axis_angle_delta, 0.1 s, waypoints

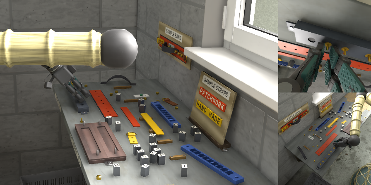R 582 4 50, 63 -8 -77, 14 99 1, 13. Camera 88 -1552 612, 41 86 -32, 91 -42 4

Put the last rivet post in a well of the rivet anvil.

position: 0.0 0.0 0.4; gripper: 1.4
